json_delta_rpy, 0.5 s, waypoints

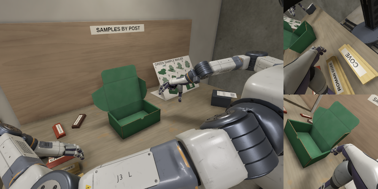R 525 -32 149, 22 18 -96, 77 57 28, 96, tips 15 -12 123, 23 106 124, 6 107 125, -10 40 66, -21 39 60. L 469 565 33, 0 0 -100, 1 100 0, 96, tips 15 36 107, 21 -130 107, 4 -129 109, -12 -130 106, -30 -122 87. Base. Camera -16 465 508, 78 -45 -43, -52 -86 -5

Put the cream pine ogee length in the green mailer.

{"right": {"position": {"x": -0.3, "y": 0.1, "z": -0.6}, "rotation": {"roll": -0.2, "pitch": -0.3, "yaw": 0.3}, "thumb": {"thumb_x": 0.1, "thumb_y": 0.6, "thumb_z": 0.2}, "index": {"index_x": -0.1, "index_y": 0.8, "index_z": -0.7}, "middle": {"middle_x": -0.7, "middle_y": 0.5, "middle_z": 0.3}, "ring": {"ring_x": 0.1, "ring_y": 0.2, "ring_z": -0.2}, "little": {"little_x": 0.2, "little_y": 0.0, "little_z": -0.2}}, "left": {"position": {"x": -0.3, "y": 1.4, "z": -25.1}, "thumb": {"thumb_x": 0.7, "thumb_y": -14.9, "thumb_z": 10.7}, "index": {"index_x": 0.0, "index_y": 21.0, "index_z": 15.0}, "middle": {"middle_x": 0.2, "middle_y": 20.2, "middle_z": 15.1}, "ring": {"ring_x": 0.0, "ring_y": 15.8, "ring_z": 12.0}, "little": {"little_x": 1.6, "little_y": 12.7, "little_z": 12.0}}, "base": {"forward": -0.1, "left": -0.2, "turn_left": 0.0}}
